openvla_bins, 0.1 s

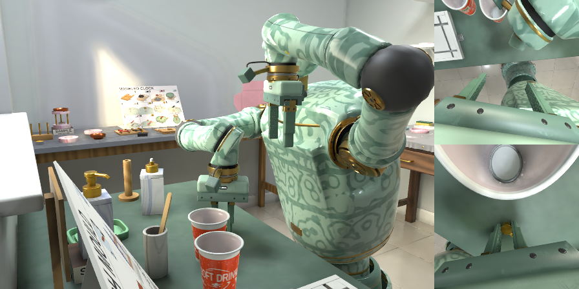R 12 192 819, -1 98 21, -100 -2 3, 21. L 136 -16 773, 1 98 20, -17 -20 97, 84. Base. Camera 1171, 0 -98 -20

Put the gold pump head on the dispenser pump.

128 116 126 128 128 128 0 128 128 128 128 128 128 194 128 128 128
